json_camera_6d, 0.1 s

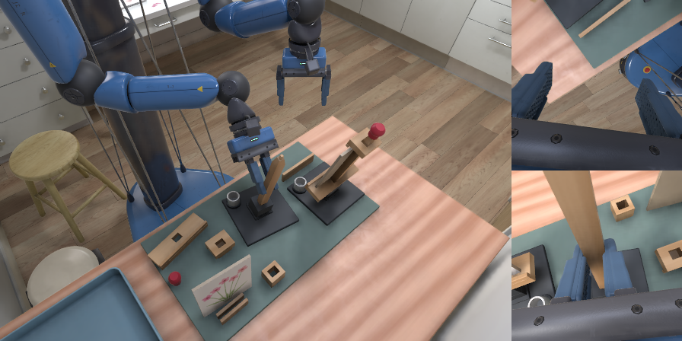R 25 35 721, 34 93 12, -88 36 -30, 19. L 116 -179 813, 7 69 72, -99 -3 12, 94. Base. Camera 1542, 0 -63 -78
{"right": {"position": [0.025, 0.035, 0.721], "rotation": [0.323, 0.005, -0.946, -0.885, 0.357, -0.300], "gripper": 0.019}, "left": {"position": [0.116, -0.179, 0.813], "rotation": [-0.107, 0.719, -0.687, -0.992, -0.029, 0.125], "gripper": 0.094}, "base": [0.000, 0.000, 0.000]}

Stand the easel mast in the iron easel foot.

{"right": {"position": [0.022, 0.042, 0.736], "rotation": [0.328, 0.015, -0.945, -0.887, 0.350, -0.302], "gripper": 0.000}, "left": {"position": [0.117, -0.178, 0.813], "rotation": [-0.107, 0.719, -0.686, -0.992, -0.029, 0.125], "gripper": 0.094}, "base": [0.000, 0.000, 0.000]}
